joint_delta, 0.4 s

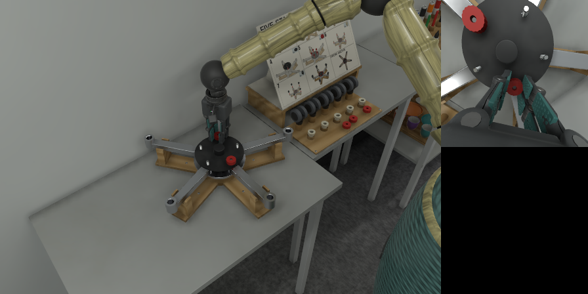R joints 129 26 40 96 -54 -61 -55, 790 -146 109, 0 0 -100, 99 16 0, 24. Torso joints 531. Camera 192 629 1033, 43 -56 -71, -82 -57 -4

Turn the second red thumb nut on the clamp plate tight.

R542440413497598555945492
